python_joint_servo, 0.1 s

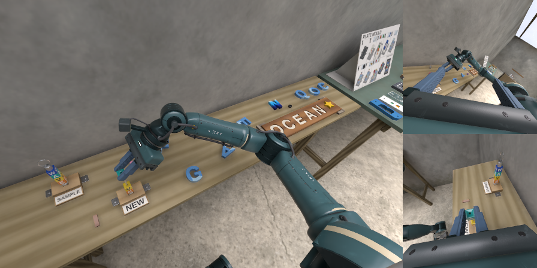R joints 74 29 -62 89 -81 66 -31, 521 13 151, 8 76 -65, 99 -10 1, 19. L joints 21 53 23 130 -60 66 5, 352 203 339, 37 -93 -7, -85 -37 38, 110. Torso joints 289. Base. Camera 218 28 632, 46 -44 -77, -61 -79 9
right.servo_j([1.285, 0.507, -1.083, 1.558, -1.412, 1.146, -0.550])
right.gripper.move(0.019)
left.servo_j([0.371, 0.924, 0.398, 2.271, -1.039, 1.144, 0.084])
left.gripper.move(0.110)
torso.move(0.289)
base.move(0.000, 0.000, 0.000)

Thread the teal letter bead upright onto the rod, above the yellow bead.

right.servo_j([1.268, 0.512, -1.087, 1.561, -1.418, 1.134, -0.560])
right.gripper.move(0.010)
